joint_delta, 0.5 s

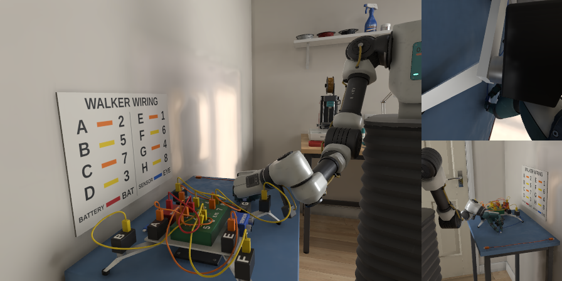R joints 26 2 57 -56 -90 38, 444 -405 13, -58 -47 -66, 62 -79 1, 1, tips 15 36 125, 15 60 127, 6 44 74, -10 40 66, -21 39 59. Torso joints 369. Base. Camera 1059 4 324, -74 -65 -16, -66 75 -4

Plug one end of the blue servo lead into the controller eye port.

R499500499504500500499t502517495i504480493m500500495r500500495l501501495 B500500500
